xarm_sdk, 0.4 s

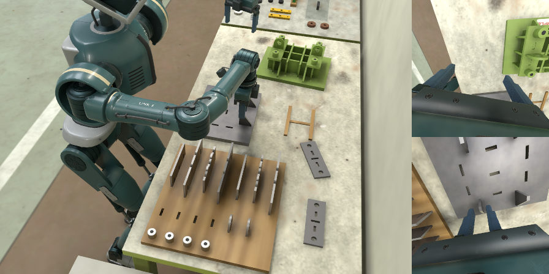R 450 45 927, 0 1 -100, 1 100 1, 26. L 360 440 1019, -1 1 -100, 93 -36 -1, 110. Base. Camera 589 -1012 1875, -17 68 -71, 97 25 0
right.set_servo_cartesian([450.1, 45.1, 926.9, 179.5, 0.2, 179.7])
right.set_gripper_position(204)
left.set_servo_cartesian([359.7, 439.9, 1019.3, -179.5, -0.2, 68.8])
left.set_gripper_position(850)
base.move(0.0, 0.0, 0.0)

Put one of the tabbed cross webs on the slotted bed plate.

right.set_servo_cartesian([441.9, 6.0, 975.8, 179.4, 0.2, 165.8])
left.set_servo_cartesian([359.6, 439.5, 1019.6, -179.5, -0.3, 68.8])
base.move(0.0, 0.1, 0.0)
